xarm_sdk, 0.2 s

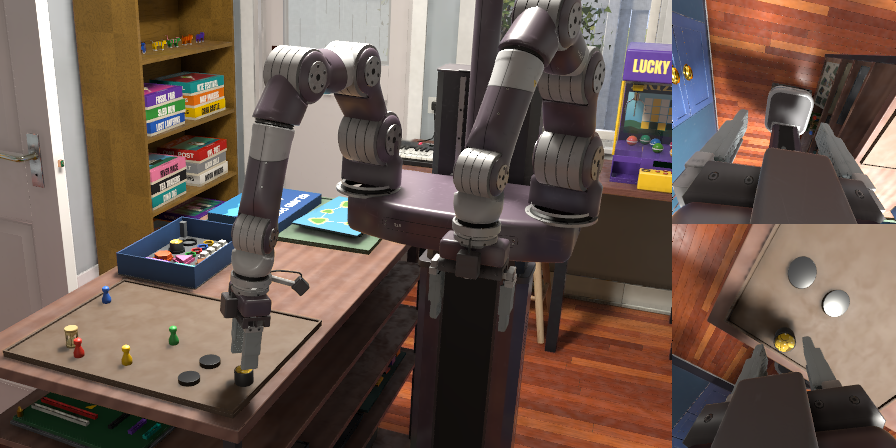R 421 -278 65, 7 -8 -99, -69 -72 1, 50. L 400 105 213, 0 0 -100, 0 -100 0, 94. Base. Camera 1451 322 738, -87 -36 -34, -39 92 2
right.set_servo_cartesian([421.4, -277.5, 65.2, 179.5, -6.0, -43.7])
right.set_gripper_position(449)
left.set_servo_cartesian([400.4, 105.0, 213.2, -180.0, 0.1, 0.0])
left.set_gripper_position(850)
base.move(0.0, 0.0, 0.0)

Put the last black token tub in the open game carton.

right.set_servo_cartesian([421.3, -278.0, 49.2, 179.5, -6.0, -43.7])
left.set_servo_cartesian([400.5, 105.0, 213.1, -180.0, 0.1, 0.0])
base.move(0.1, 0.0, 0.0)
